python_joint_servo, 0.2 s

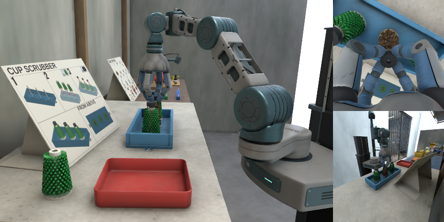R joints -28 99 37 53 -70 90 -55, 414 -301 135, 0 0 -100, 59 81 0, 24, tips 0 -21 156, 21 0 156, 0 22 157, -21 0 156. Torso joints 462. Base. Camera 640 713 329, -26 -94 -23, -97 26 2
arm.servo_j([-0.487, 1.723, 0.649, 0.920, -1.216, 1.568, -0.963])
arm.gripper.move(0.024)
arm.move_thumb(0.000, -0.021, 0.156)
arm.move_index(0.021, 0.000, 0.156)
arm.move_middle(0.000, 0.022, 0.157)
arm.move_ring(-0.021, 0.000, 0.156)
torso.move(0.462)
base.move(0.000, 0.000, 0.000)

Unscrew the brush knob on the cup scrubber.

arm.servo_j([-0.500, 1.736, 0.670, 0.901, -1.233, 1.568, -1.435])
arm.gripper.move(0.009)
arm.move_thumb(0.000, -0.004, 0.147)
arm.move_index(-0.005, 0.000, 0.140)
arm.move_middle(0.000, -0.008, 0.139)
arm.move_ring(0.008, 0.000, 0.139)
torso.move(0.468)
